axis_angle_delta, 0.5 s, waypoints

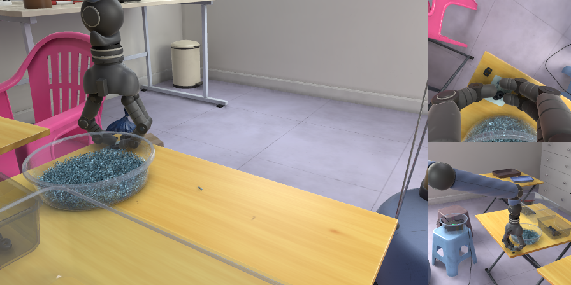R 699 -693 553, 0 0 -100, -45 90 0, 7, tips 0 -17 158, 15 9 160, -15 18 160. Camera 1176 -109 877, -75 -53 -40, -57 82 -1

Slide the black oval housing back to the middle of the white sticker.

position: -0.2 0.0 0.0; rotation: 0.01 0.01 -1.00 6.0; gripper: 0.0; thumb: 0.0 0.5 0.0; index: 0.0 -0.1 0.0; middle: 0.0 -0.5 0.0
